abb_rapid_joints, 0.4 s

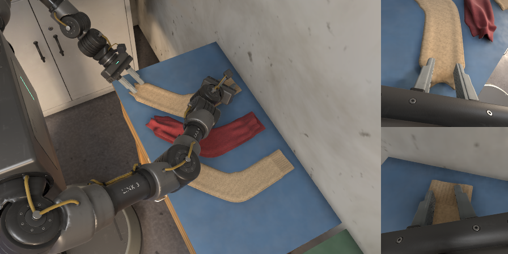R joints 59 -7 -82 43 -10 -24 -110, 733 124 827, 70 44 -56, 54 -84 0, 33. L joints 52 68 -102 118 0 -8 -124, 434 245 827, 46 -66 -59, -82 -57 0, 33. Torso joints 751. Base. Camera 242 -523 1926, 23 43 -87, 91 -42 4
T_ROB_R: MoveAbsJ [58.9,-6.8,-81.9,43.2,-10.4,-24.1,-109.6], vmax, fine, tool0;
T_ROB_R: g_MoveTo 33.2;
T_ROB_L: MoveAbsJ [52.4,67.9,-101.7,118.3,0.3,-8.3,-124.4], vmax, fine, tool0;
T_ROB_L: g_MoveTo 33.0;
Set_torso [751.3];
Set_base [0.0,0.0,0.0];

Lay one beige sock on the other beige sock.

T_ROB_R: MoveAbsJ [58.6,-8.8,-82.4,38.1,-9.6,-20.7,-110.4], vmax, fine, tool0;
T_ROB_L: MoveAbsJ [53.3,66.4,-104.2,116.5,2.1,-8.1,-124.5], vmax, fine, tool0;
Set_torso [750.1];
Set_base [-0.1,0.0,0.0];
